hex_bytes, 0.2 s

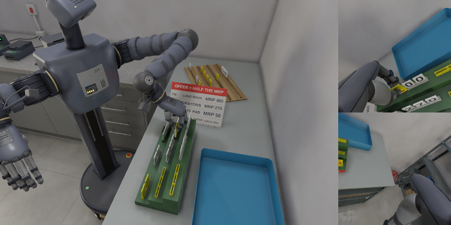R -392 486 332, 0 100 0, 61 0 -79, 96, tips 15 -12 123, 21 106 124, 4 106 125, -13 107 122, -28 104 102. L 20 567 566, 6 100 0, -99 6 14, 0, tips 15 -39 124, 24 -53 125, 7 -54 125, -11 -42 56, -22 -42 51. Base. Camera 1641, -1 66 76, 100 1 0

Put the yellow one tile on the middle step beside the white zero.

800800800800800800000800800800800800800800800800800800800800800800A478B088180C804844FFF800800800800800800800800800800800800800800800800800800
